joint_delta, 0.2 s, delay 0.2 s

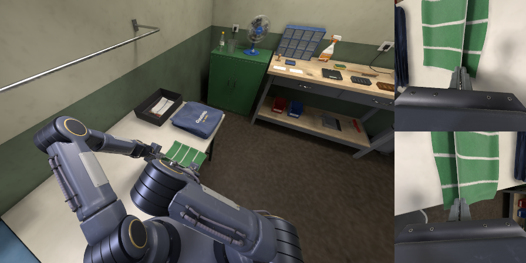R joints -73 81 -37 115 8 -8 -14, 411 29 837, 52 -4 -85, 77 -41 49, 2. L joints 26 52 8 101 28 12 -173, 514 218 837, 32 -41 -85, -77 41 -49, 2. Torso joints 593. Base. Head 0 49. Camera 51 2 1604, 66 0 -75, 0 -100 0

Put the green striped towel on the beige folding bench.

R500500500500500501500524 L501500500500500500500524 B500500500 E501500
